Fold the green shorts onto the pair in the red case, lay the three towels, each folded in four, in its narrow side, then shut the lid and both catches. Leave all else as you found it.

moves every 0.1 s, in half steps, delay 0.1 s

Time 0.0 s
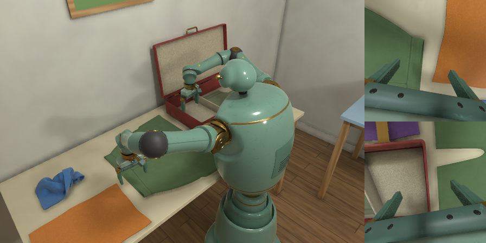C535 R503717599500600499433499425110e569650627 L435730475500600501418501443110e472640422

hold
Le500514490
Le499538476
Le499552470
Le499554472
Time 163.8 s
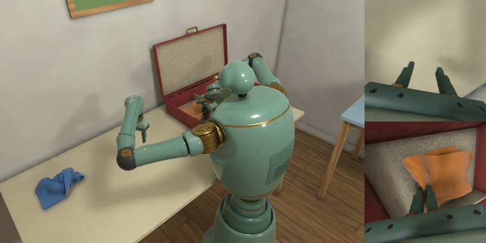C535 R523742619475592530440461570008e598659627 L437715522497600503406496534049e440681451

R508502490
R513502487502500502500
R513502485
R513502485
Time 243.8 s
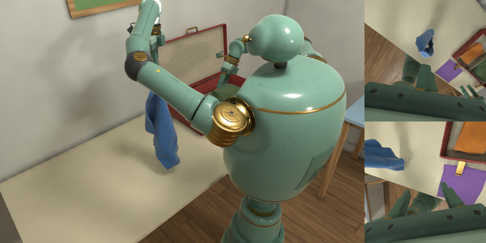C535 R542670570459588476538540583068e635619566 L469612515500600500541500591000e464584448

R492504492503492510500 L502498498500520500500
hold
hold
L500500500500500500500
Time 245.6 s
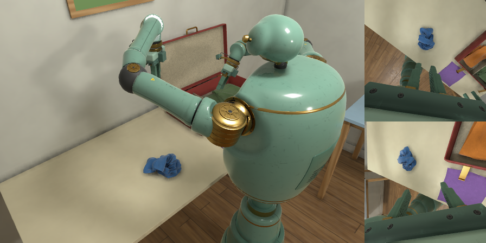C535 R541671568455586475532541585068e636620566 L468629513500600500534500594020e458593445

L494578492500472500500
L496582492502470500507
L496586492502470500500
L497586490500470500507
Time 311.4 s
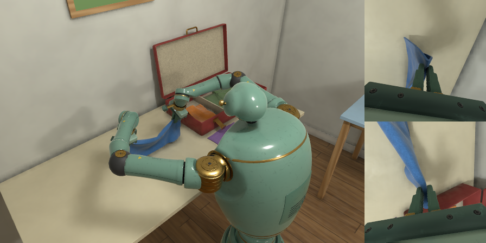C535 R479723572474592531441460570011e564658566 L419722522474591531442460570007e439670433

R515516483506500506500 L513516483508500506500
R521518475506500504500 L521518475506500504500
R526518467506500504500 L528518469506500504500
R530518463506500504500 L528518463508500506500
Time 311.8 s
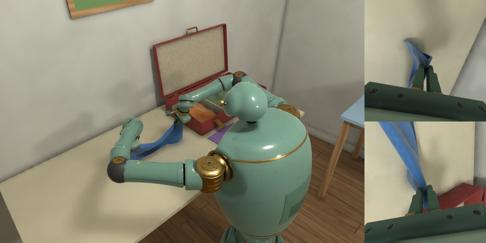C535 R482727568470589535443454568011e566659567 L423726518471589536443454568007e438672427

R532518462506500504500 L530520461508500506500
R530520463506500504500 L530520465506500504500
R526520469506500504500 L526520469506500504500
R523522473506500504500 L523522471506500504500
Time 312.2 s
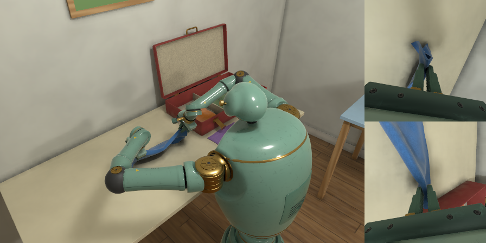C535 R490732559466585540445448566011e568659569 L430731509466585541446447565007e438676416

R523522473506500504500 L523522473506500504500
R521522473506500504500 L521522475506500504500
R521524473506500504500 L521522475506500504500
R519522475506500504500 L519522475506502504500
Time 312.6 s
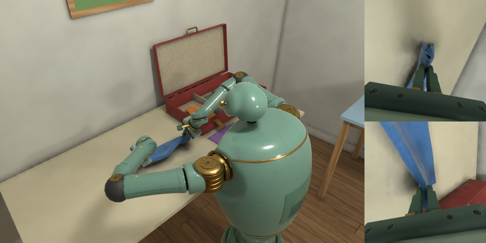C535 R494737554464583543447444564011e568661569 L434736504464582544447443563007e438678411

R519522475506500504500 L519522475506502504500
R519522477506500504500 L519522477506500504500
R519520477506500504500 L519520479506500504500e505506484
R517518479504500504500 L517520479504500504500
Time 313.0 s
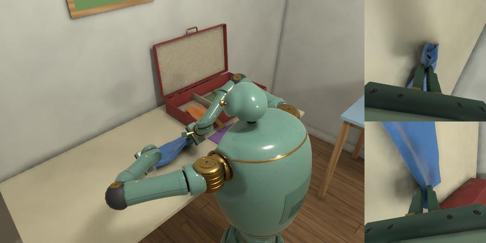C535 R498742549461579547449439561011e566663568 L438741499461579547449439561007e439681406

R517518479504500502500 L517518479504500504500
R517518479 L517518479
R515516481502500502500 L515516481
R515516481e485502489 L515516481502500502500
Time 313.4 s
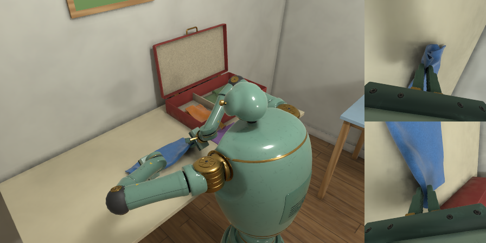C535 R502746545459577549450437559011e563665566 L442745495460577549451436559007e440683403

R515514483e479490483 L515514483
R515512483502500500500e477484481 L515512483
R513512485e477486481 L513512485502500500500
R511512487e477486479 L513512487
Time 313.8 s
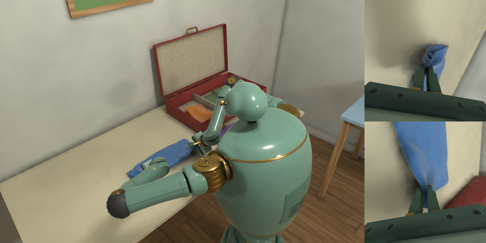C535 R505749541458576549451435558011e559663563 L445748491459576550451435559007e441685400

R511510487e479486479 L511512487502500502500
R511510487500500502500e481490481 L511510487
R511508489502500502500e481492481 L511508489
R508508490e483492483 L508508490
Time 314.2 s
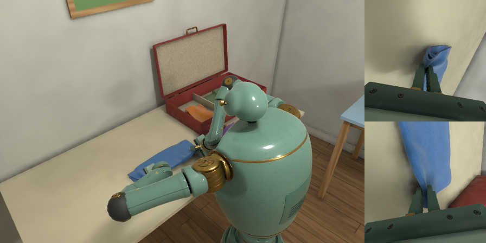C535 R507752538458576550451435558011e554661559 L447751488458575551452434558007e442686398

R508506492e487494485 L506506490
Re492496492 L504504494
hold
R500500500
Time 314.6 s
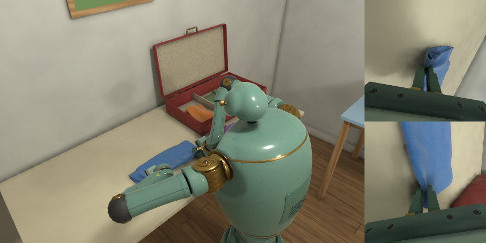C535 R509753537458576550452434558011e551659556 L449753487458576551452434558007e442687397

hold
hold
hold
R500500500500500500519 L500498500502500500523
hold
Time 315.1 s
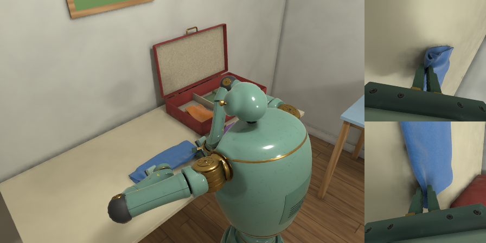C535 R509753537458576550451435558017e551659556 L449752487458575551452434558010e442687397

hold
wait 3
R504496496498502500500 L502498498498500500500
R508490492494504500500 L506494494494500498500
R511484489492506500500 L510488493492500496500
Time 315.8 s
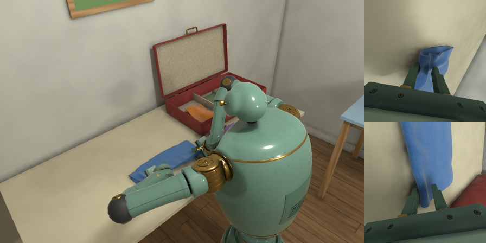C535 R509753536458576550452435559030e552659556 L449752487458575551452434558030e443687397

R513482487490508500500 L510486491492500494500
R513482487490510500500 L509486488492500494500
R513482485488510499500 L511486487490498492500
R511480487486512499500 L511486489490498492500
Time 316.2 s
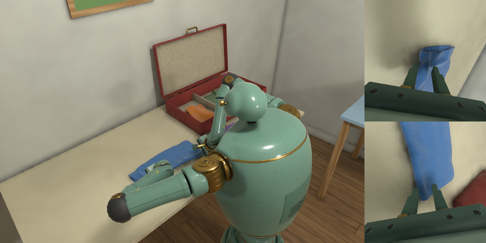C535 R511749534462580547455440566030e554657558 L451749485462580546449440561030e442685396

R509480488486512499500 L508482490488500491500
R504482490486514499503 L504482490488500491500
R500482494486520499500 L500482492488500491500
R494480494486524501500 L498480494490500492503
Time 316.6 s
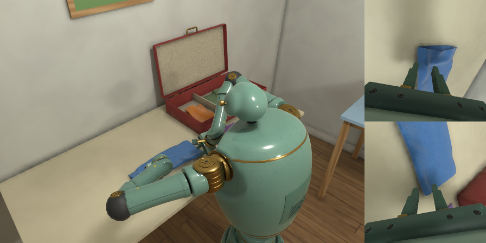C535 R513745531466585541462448576033e558656561 L453746482467586539445449566030e442682396

R492480496486528501500 L498478496490500494500
R490480494488530499504 L496476496490500494500
R488480493488530499500 L494476496492500494500
R484480493486530501503 L492476494492500494503
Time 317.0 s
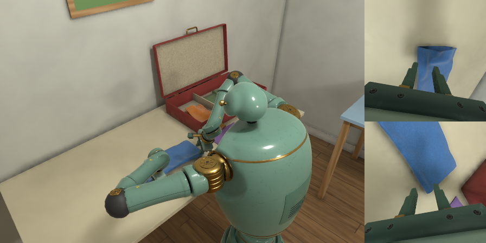C535 R512740530475589538479456587037e560656562 L452741481472590533442457569033e442679397

R482480493486532501500 L492476492492500492500
R480480495486532499503 L492476492490500492500
R474480493486532499500 L490474492490500494500
R470482493486532501503 L488474493490500494504
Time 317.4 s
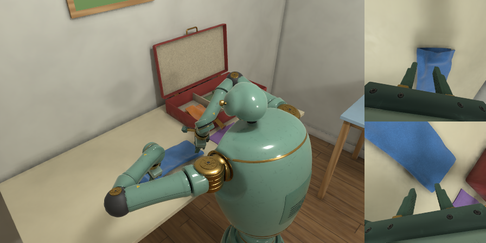C535 R508736528484593534501466594043e559657562 L451736479478594527440465572036e442676396

R468482494486532501500 L488474493492498494500
R466482496486530501500 L486474491492498494500
R462484496486530501500 L484474491490500494500
R460486496486530501505 L482476491490500494503
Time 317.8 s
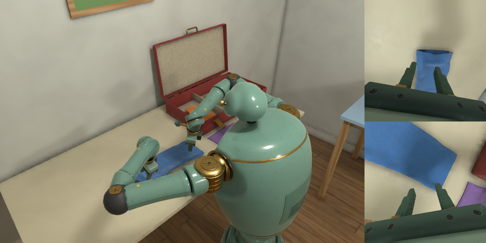C535 R501732527491596526525477594046e557659561 L448730478483596521438473573040e442674395

R456486498488530501500 L482476491492500494500
R454486500488530501500 L482476493492500494500
R454488500488528499500 L482478493492500494500
R452488502488526501505 L482478495492500494503e500482508
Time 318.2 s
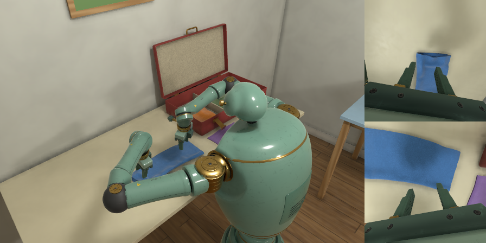C535 R491729526496598517546486588051e552662557 L444725476488598515437480575043e442671396

R452490502490524502500 L480478493492500496500
R454492502490524502500 L480480493494500496500
R454492504490522502500 L480484495494500496500
R454492506492520502503 L482482497494500496503
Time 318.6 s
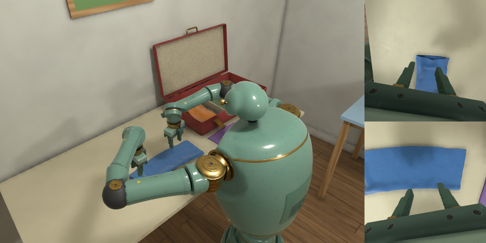C535 R481727527499600509563493578056e547664551 L440720474492599510437487576046e442668397

R456494504492518502500 L484482497494500496500
R460496502492518502500 L484484495494500496500
R462496504494516502500 L484486497
R472496505496510502500 L488490499498500500500
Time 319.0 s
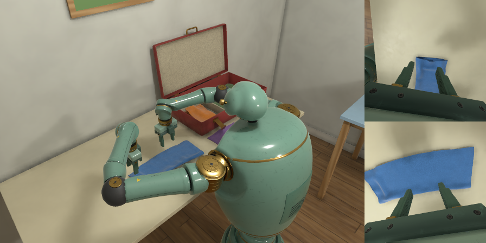C535 R471726527500600502574499567059e541666544 L436716474496600506436493577049e441667399

L496496498498500500500
hold
hold
hold
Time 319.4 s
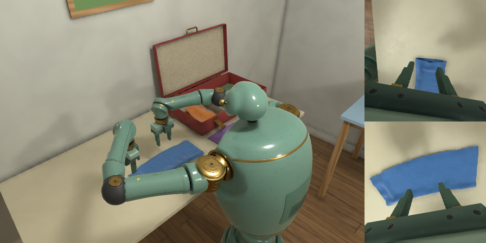C535 R467725528500600500577500564059e539667540 L434715473496600504436494577049e441666399

R500516494
R503534488
R505548482502498500500
R503552482502496500500 L500498500
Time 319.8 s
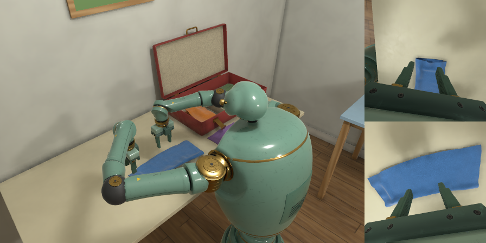C535 R467729527500600500577500564059e538669540 L434715473496600504436494577049e441666399

R503554484500496500500
R505558488500496500500
R502556492
R502550496500498500500
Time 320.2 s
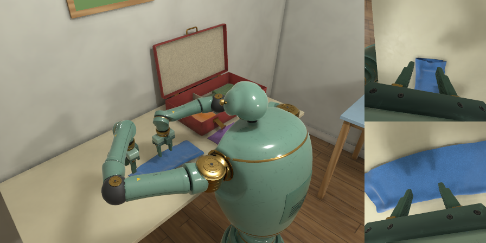C535 R468742523500600500575500566059e538676539 L434715473496600504436494577049e441666399

R502542498
R500538498
R500530500
R500522500
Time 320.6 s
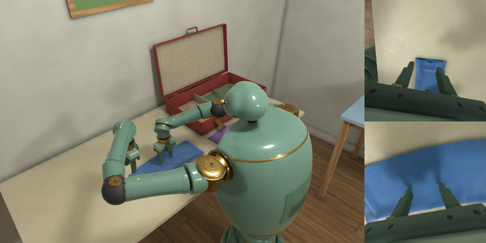C535 R468752523500600500574500567059e537682538 L434715473496600504436494577049e441666399

R500512500
hold
hold
hold
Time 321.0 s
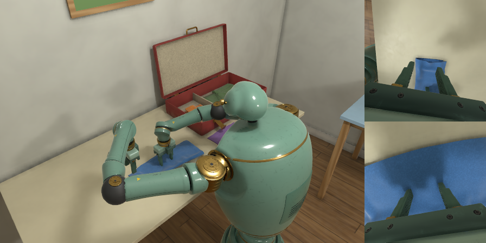C535 R468755523500600500574500567059e537684537 L434715473496600504436494577049e441666399

hold
R502502500
R502506500
R500506500
R500506500
R500506500
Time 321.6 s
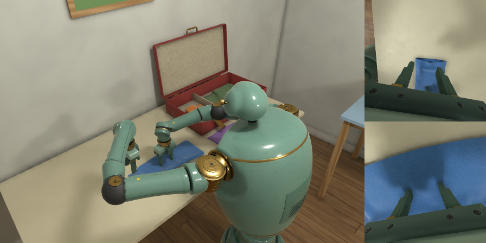C535 R468756523500600500574500567059e537685537 L434715473496600504436494577049e441666399

hold
hold
R500506500
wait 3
R500504500500500500492
hold
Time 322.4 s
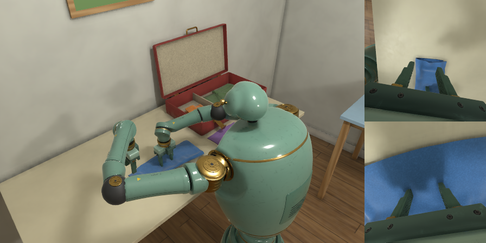C535 R468756523500600500574500567059e537685537 L434715473496600504436494577049e441666399

R502506500
hold
R502506500500500500493
hold
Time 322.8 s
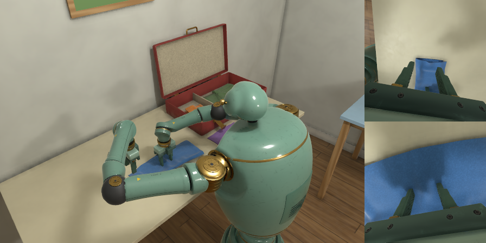C535 R468756523500600500574500567051e538685537 L434715473496600504436494577049e441666399

hold
hold
R500506500500500500493
hold
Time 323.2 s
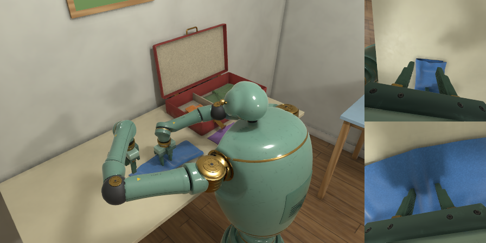C535 R468756523499600500574500567039e538685537 L434715473496600504436494577049e441666399

hold
hold
R502504500500500498492
hold
R500506500
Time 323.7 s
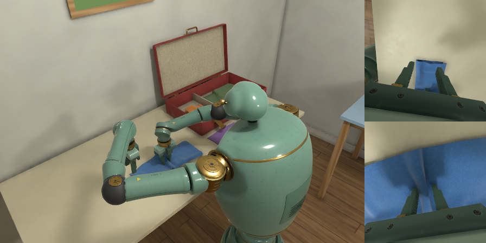C535 R468756523500600500574500567031e538685537 L434715473496600504436494577049e441666399

hold
R500506500502500500493
hold
hold
